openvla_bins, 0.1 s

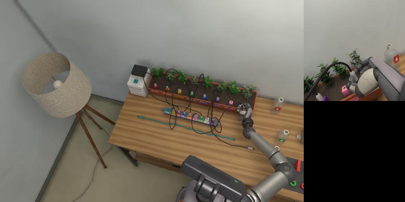R 534 25 1568, -49 -51 71, 81 -57 14, 1, tips 15 29 90, 15 48 92, 5 38 52, -8 36 47. Base. Camera 2460, -15 -44 -89

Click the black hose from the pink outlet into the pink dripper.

128 127 132 128 128 128 0 128 128 128 128 128 128 128 128 128 128 128 128 128 128 128
